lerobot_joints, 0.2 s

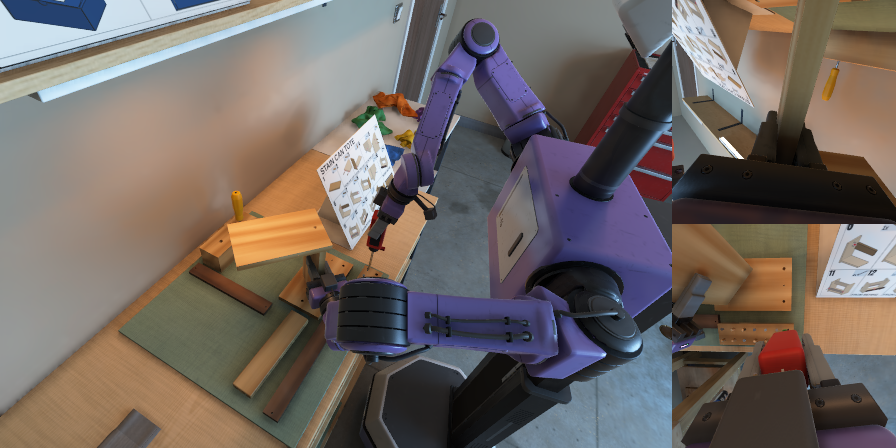R joints 132 30 46 134 -77 -62 115, 389 -102 225, 27 0 -96, -3 -100 -1, 46. L joints 98 17 23 102 -87 81 -37, 517 20 168, 60 -80 0, 80 60 0, 20. Torso joints 844. Base. Camera 364 580 874, 14 -70 -70, -96 -28 9
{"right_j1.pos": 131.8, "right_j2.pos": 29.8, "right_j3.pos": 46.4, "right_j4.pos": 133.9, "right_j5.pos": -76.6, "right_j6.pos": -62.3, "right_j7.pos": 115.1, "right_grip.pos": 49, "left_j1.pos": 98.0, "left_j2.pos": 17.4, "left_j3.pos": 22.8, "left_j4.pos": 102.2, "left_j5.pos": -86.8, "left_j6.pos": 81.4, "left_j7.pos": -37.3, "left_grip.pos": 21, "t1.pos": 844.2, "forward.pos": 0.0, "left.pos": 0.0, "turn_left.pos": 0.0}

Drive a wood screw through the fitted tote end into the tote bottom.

{"right_j1.pos": 131.9, "right_j2.pos": 29.8, "right_j3.pos": 46.4, "right_j4.pos": 133.7, "right_j5.pos": -76.1, "right_j6.pos": -62.5, "right_j7.pos": 114.7, "right_grip.pos": 38, "left_j1.pos": 97.5, "left_j2.pos": 17.4, "left_j3.pos": 22.7, "left_j4.pos": 101.7, "left_j5.pos": -87.2, "left_j6.pos": 81.6, "left_j7.pos": -37.2, "left_grip.pos": 1, "t1.pos": 843.6, "forward.pos": 0.0, "left.pos": 0.0, "turn_left.pos": 0.0}
